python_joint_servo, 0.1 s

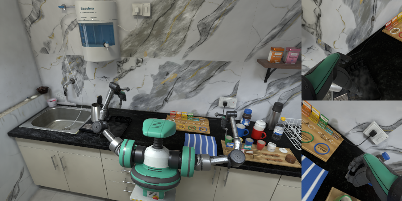R joints 136 83 -85 89 87 -81 7, 566 -495 123, 4 -1 -100, 100 -4 4, 15, tips 15 32 124, 23 62 126, 6 62 126, -10 40 66, -21 39 60. L joints 143 61 -60 85 85 -115 22, 490 365 308, 0 0 -100, -100 0 0, 96, tips 15 12 123, 21 -106 124, 4 -106 125, -13 -107 122, -28 -104 102. Torso joints 89. Base. Camera -797 -144 1010, 88 18 -45, 20 -98 -1
right.servo_j([2.372, 1.450, -1.492, 1.550, 1.514, -1.407, 0.128])
right.gripper.move(0.015)
right.move_thumb(0.015, 0.032, 0.124)
right.move_index(0.023, 0.062, 0.126)
right.move_middle(0.006, 0.062, 0.126)
right.move_ring(-0.010, 0.040, 0.066)
right.move_little(-0.021, 0.039, 0.060)
left.servo_j([2.493, 1.069, -1.048, 1.485, 1.485, -2.013, 0.387])
left.gripper.move(0.096)
left.move_thumb(0.015, 0.012, 0.123)
left.move_index(0.021, -0.106, 0.124)
left.move_middle(0.004, -0.106, 0.125)
left.move_ring(-0.013, -0.107, 0.122)
left.move_little(-0.028, -0.104, 0.102)
torso.move(0.089)
base.move(0.000, 0.000, 0.000)

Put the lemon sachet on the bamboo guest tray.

right.servo_j([2.379, 1.554, -1.452, 1.539, 1.546, -1.459, 0.007])
right.gripper.move(0.016)
right.move_thumb(0.015, 0.031, 0.125)
right.move_ring(-0.010, 0.040, 0.065)
